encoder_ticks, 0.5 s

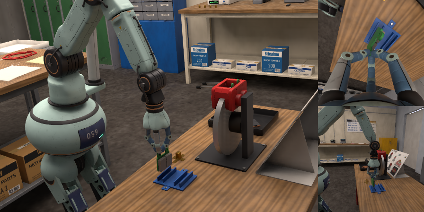R joints 5 33 115 1 26 -6, 433 -35 126, 0 0 -100, 100 1 0, 0, tips 0 -10 145, 5 5 144, -5 5 144. Torso joints 300. Base. Camera 1156 -986 749, -56 75 -36, 82 56 -10
2100,2428,3354,2064,2342,1978,0,0,-10,145,5,5,144,-5,5,144,300,0,0,2048

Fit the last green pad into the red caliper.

2080,2395,3327,2064,2409,1998,31,0,16,127,-23,-14,117,23,-13,117,300,0,0,2048
